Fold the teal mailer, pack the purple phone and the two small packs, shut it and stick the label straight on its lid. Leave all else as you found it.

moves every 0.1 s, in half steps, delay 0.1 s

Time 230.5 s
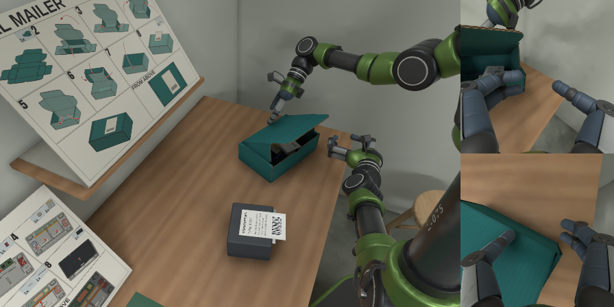C544 R535662465461592500528512595077t500452645i512546645m488546645e614590416 L585654425476516596597493525042t500530630i512471631m488471630e563614290

R489482495492502501500t500482501i500522501m500518501 L494470497474496479500
R489484493492500501500t500488500m500512500 L494472497474496479500
R489486491492500503500t500494500m500505500 L494472497474496479500
R489488489492500503500 L494470497473494478500
R490492483488502502500m500502500 L492468497469494476500
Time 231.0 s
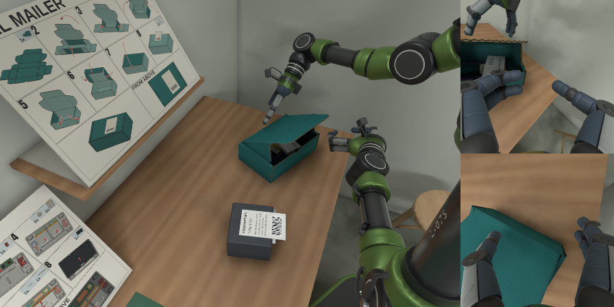C544 R533659464459591495529518594124t500429646i512571647m488570647e612587418 L584649425478537591594484529042t500530630i512471631m488471630e562614286

R491496479486502502500 L492464499465494473500
R489498474483502504500 L490462499463494471500
R490500470481502504500 L490460499461492471500
R490502470483502504500 L490462499460492469500
R493504473486500502500 L490462499460494469500
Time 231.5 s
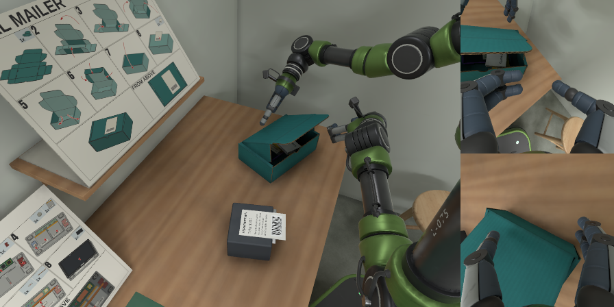C544 R530659459457589485529529591126t500428646i512571647m488571647e611584420 L582642425485561577589474538042t500530630i512471631m488471630e564614288

R495504475490500503500 L488466502462494469500
R499504476490500503500 L487470506462496469500
R501506476492500503500 L487476510462498467500
R503508478492500501500 L486482514462498467500
R503508480 L484486516462498467500
